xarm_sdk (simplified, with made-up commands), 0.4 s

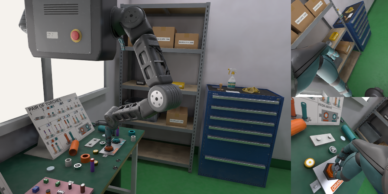R 188 -64 56, 0 0 -100, 87 50 0, 21, tips 15 26 124, 25 63 125, 6 61 125, -10 43 56. L 680 99 587, 0 1 -100, -82 58 0, 96, tips 15 12 123, 21 -106 124, 4 -106 125, -13 -107 122. Base. Camera -742 -505 563, 94 24 -22, 26 -97 4
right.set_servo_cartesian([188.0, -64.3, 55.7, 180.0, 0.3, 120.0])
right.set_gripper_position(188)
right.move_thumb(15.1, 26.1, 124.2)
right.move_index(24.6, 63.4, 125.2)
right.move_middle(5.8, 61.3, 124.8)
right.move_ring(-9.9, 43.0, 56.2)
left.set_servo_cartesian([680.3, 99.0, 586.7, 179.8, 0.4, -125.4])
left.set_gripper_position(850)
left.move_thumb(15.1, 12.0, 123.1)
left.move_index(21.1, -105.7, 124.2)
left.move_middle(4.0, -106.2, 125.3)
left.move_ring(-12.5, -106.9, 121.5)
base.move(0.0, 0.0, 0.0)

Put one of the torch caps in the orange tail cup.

right.set_servo_cartesian([186.1, -63.2, 51.0, 177.0, 7.1, 118.9])
right.set_gripper_position(58)
right.move_thumb(16.4, 33.3, 122.2)
right.move_index(23.7, 58.3, 123.6)
right.move_middle(5.5, 59.5, 123.8)
right.move_ring(-9.9, 42.6, 56.5)
left.set_servo_cartesian([680.3, 98.8, 586.7, 179.8, 0.4, -125.4])
